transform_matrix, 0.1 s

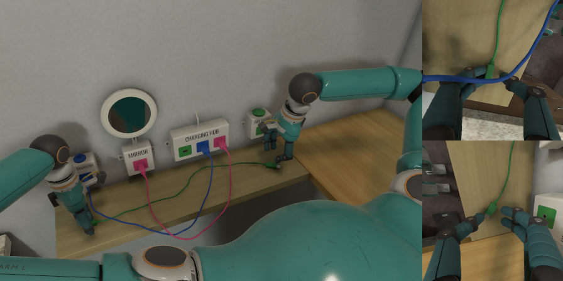R 446 -139 69, 22 9 -97, 97 4 23, 28, tips 0 -23 145, 12 22 146, -12 22 147. L 397 385 19, 1 -5 -100, -96 -29 1, 23, tips 0 21 146, 12 -19 146, -12 -19 147. Base. Camera -145 229 641, 75 -23 -62, -30 -95 -1
right matrix: -0.063 0.973 0.224 0.446 0.995 0.044 0.092 -0.139 0.079 0.229 -0.970 0.069; gripper: 0.028; thumb: 0.000 -0.023 0.145; index: 0.012 0.022 0.146; middle: -0.012 0.022 0.147
left matrix: 0.293 -0.956 0.006 0.397 -0.955 -0.293 -0.051 0.385 0.051 0.009 -0.999 0.019; gripper: 0.023; thumb: 0.000 0.021 0.146; index: 0.012 -0.019 0.146; middle: -0.012 -0.019 0.147
base: 0.000 0.000 0.000

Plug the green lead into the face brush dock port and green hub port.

right matrix: 0.231 0.966 0.119 0.448 0.971 -0.237 0.037 -0.138 0.064 0.107 -0.992 0.065
left matrix: 0.318 -0.948 0.007 0.384 -0.947 -0.318 -0.051 0.383 0.051 0.009 -0.999 0.019; thumb: 0.000 0.021 0.145
